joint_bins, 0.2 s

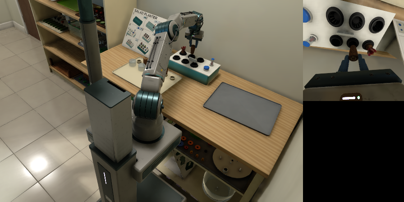R joints -30 57 -31 50 31 58 -13, 782 223 172, 32 10 -94, -30 96 0, 28. Torso joints 515. Base. Camera -504 -473 906, 59 47 -66, 65 -76 4

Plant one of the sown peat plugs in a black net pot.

128 130 130 132 129 122 127 51 128 128 128 128
